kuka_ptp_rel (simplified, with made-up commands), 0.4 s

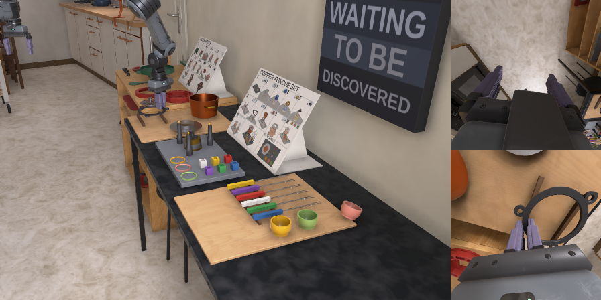R joints 12 50 -53 79 -46 -31 9, 317 -375 64, 1 0 -100, -99 17 -1, 12. L joints -38 -7 14 134 35 -97 -20, 181 350 261, 0 0 -100, 50 -87 0, 94. Torso joints 648. Base. Camera -1086 -1457 633, 80 43 -41, 47 -88 1

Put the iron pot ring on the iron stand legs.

R: PTP_REL {A1 -8.16, A2 14.06, A3 2.31, A4 5.99, A5 4.48, A6 9.64, A7 -1.34}
R: GRIP(0.4)
L: PTP_REL {A1 0.09, A2 0.05, A3 0.09, A4 -0.01, A5 0.00, A6 -0.08, A7 -0.04}
